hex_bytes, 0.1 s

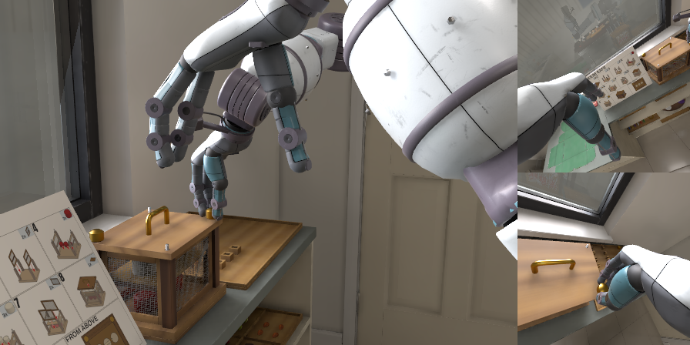R -90 355 1217, 2 100 -5, -49 5 87, 17, tips 21 38 153, 33 76 155, 9 76 154. L -26 132 665, 0 100 -1, 94 0 -33, 119, tips 21 14 152, 30 -130 154, 6 -130 154. Base. Camera 543, 0 23 97, 100 0 0

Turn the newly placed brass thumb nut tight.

80A8047FB800815A75FA7800800800800800800800800800800800800800800800000800800800800800800800800800800800800
